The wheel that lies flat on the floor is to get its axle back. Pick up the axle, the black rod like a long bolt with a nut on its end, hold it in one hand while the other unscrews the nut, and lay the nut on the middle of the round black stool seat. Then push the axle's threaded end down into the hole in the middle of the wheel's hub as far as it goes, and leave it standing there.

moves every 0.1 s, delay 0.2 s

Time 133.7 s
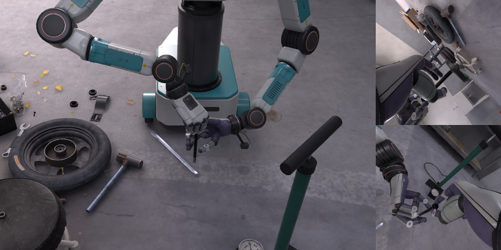C541 R513721501501600504577502436000t516536622i519562622m507533570r492529564l483531557e414653529 L514739503447502415584486447030t515475622i524430623m506430623r492469577l482468569e601683581

L510500516i500498500m500498500
R497499502 L514499521
R494499503t505522490 L520497525
R489500505 L527493525
R485500506500501500500 L531489522e517485527
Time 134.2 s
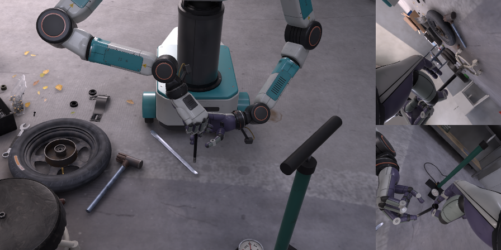C541 R512721502501600504577502436000t516536622i519562623m507533570r492529564l483531557e413653530 L521739512447502415584485447040t515480622i524425623m506425623r492469578l482468570e606680590

R478500509499506501500 L533486517e517484524
R471500512499513501500 L535485515e521481518
R467500514499517501500 L536484512e521480516
R466501515498518501500 L534484511e515482518
R466501515498518501500 L531485510e513483516
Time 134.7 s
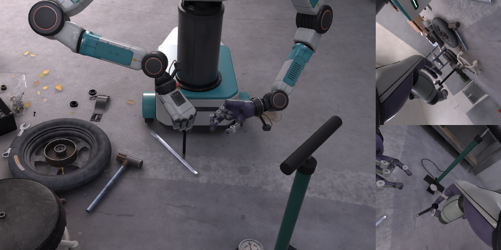C541 R501722507501600503568502426000t518536622i519562622m507533570r492529564l483531557e404650541 L538732522447502415583485447040t515480622i524425623m506425623r492469578l482468570e618670601

R466500515498518501500 L528487509e513484512
R466501515498518501500 L525488507e509486511
R466501515498519501500 L521489506e504490512
R466501515498519501500 L513494504e501495508
R465501514498518501500t505522490 Le499499503
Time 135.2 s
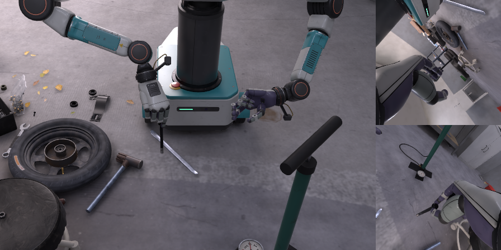C541 R480722516500600499535499406000t518536622i519562622m507533570r492529564l483531557e396644556 L555724527447502416583485447040t515480622i524425623m506425623r492469578l482468570e624661608

R466500514498518501500
R466501515498519502500
R466501515498519502500
R466501515498518501500
R466501515498518501500e494486505
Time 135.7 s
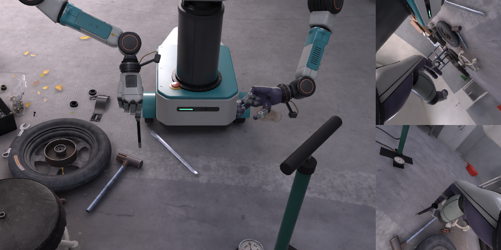C541 R463723523497600496504496400000t520536622i519562622m507533570r492529564l483531557e391637565 L556724527447502415584486447040t515480622i524425623m506425623r492469578l482468570e623661609

R466501514499518501500
R466501514499518501500t501522490
R466501515498519501500
R466500514498519502500
R466500514498518502500
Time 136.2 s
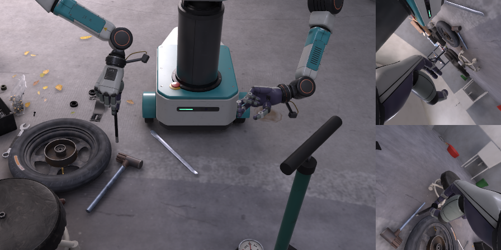C541 R445724531495600494470493405000t520536622i519562622m507533570r492529564l483531557e388629568 L556724527447502415584486447040t515480622i524425623m506425623r492469578l482468570e623661609

R466501515498518501500
R466501515499519501500
R466501514499519501500
R467502514498518501500
R466503514498518502500
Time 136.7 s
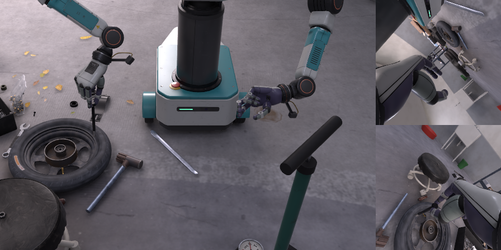C541 R426724539491599494439489422000t519536622i519562622m507533570r492529564l483531557e386623569 L556724527447502415584486447040t515480622i524425623m506425623r492469578l482468570e623661609

R466504514499519502500
R467506514499519501500
R468509514498518501500
R469513513498518501500
R473519511498518501500
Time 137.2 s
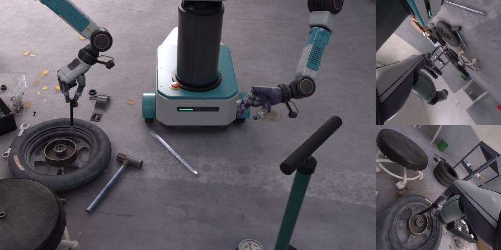C541 R407727547487599494416486448000t519536622i519562622m507533570r492529564l483531557e386620569 L556724527447502415584486447040t515480622i524425623m506425623r492469578l482468570e623661609

R481526508499518501500
R489531505499517501500
R495531502499510501500e509530500
R499529501
R500522499500501500500
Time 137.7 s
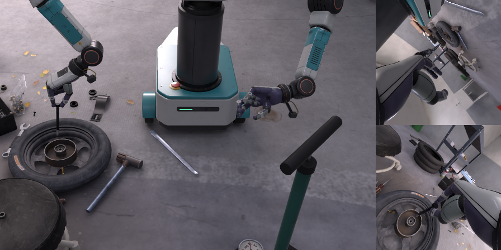C541 R396742552483599496404483478000t519536622i519562622m507533570r492529564l483531557e389631570 L556724527447502415584485447040t515480622i524425623m506425623r492469578l482468570e623661609

R500516500t501521491
R500511500
R501507500
R501503500
R500501500
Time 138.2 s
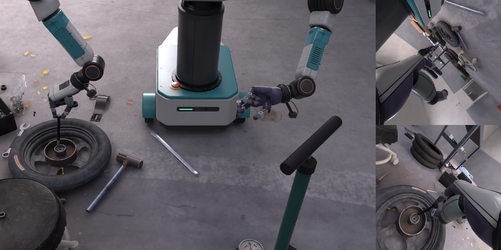C541 R396751552483599496404483479000t519536622i519562622m507533570r492529564l483531557e391639571 L556724527447502415584485447040t515480622i524425623m506425623r492469578l482468570e624661609

hold
R500499500
hold
hold
R500502502
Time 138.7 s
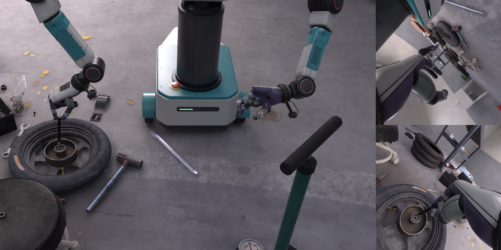C541 R396752552483599496404483479000t519536622i519562622m507533570r492529564l483531557e392639571 L556724527447502415584485447040t515480622i524425623m506425623r492469578l482468570e623661609

R500505503
R500507503
R499507503
R500506502
R500504501
